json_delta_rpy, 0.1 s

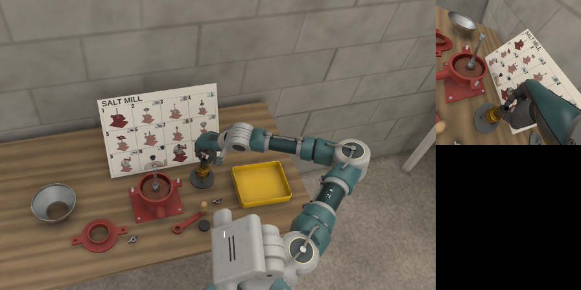R 535 -281 927, 3 1 -100, 94 34 3, 3, tips 16 34 124, 16 58 126, 7 45 63, -10 43 56, -22 42 51. Base. Camera -87 302 2153, 42 -43 -80, -61 -78 10

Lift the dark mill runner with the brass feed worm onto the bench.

{"arm": {"position": {"x": -0.4, "y": -1.6, "z": -8.4}, "rotation": {"roll": -0.1, "pitch": -0.3, "yaw": 0.2}, "grip": 0.00}}
